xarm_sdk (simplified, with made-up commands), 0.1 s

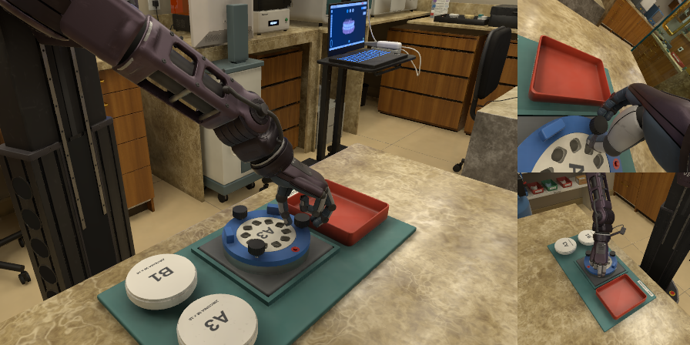R 549 -140 64, -1 0 -100, 86 50 -1, 31, tips 14 18 104, 19 61 105, 5 62 105, -9 35 49, -19 35 45. Base. Camera 699 -678 427, -34 82 -45, 92 39 0
arm.set_servo_cartesian([549.5, -140.2, 64.4, -179.5, 0.0, 120.3])
arm.set_gripper_position(326)
arm.move_thumb(14.3, 17.8, 104.0)
arm.move_index(18.5, 60.7, 105.2)
arm.move_middle(5.0, 61.8, 104.6)
arm.move_ring(-8.9, 35.4, 49.4)
arm.move_little(-18.6, 34.7, 44.8)
base.move(0.0, 0.0, 0.0)

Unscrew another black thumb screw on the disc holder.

arm.set_servo_cartesian([549.6, -139.3, 64.7, -179.5, 0.0, 119.3])
arm.set_gripper_position(344)
arm.move_thumb(13.1, 16.4, 104.0)
arm.move_index(19.6, 61.5, 105.1)
arm.move_middle(5.1, 61.6, 104.5)
arm.move_ring(-7.8, 33.4, 52.4)
arm.move_little(-17.6, 32.7, 48.8)
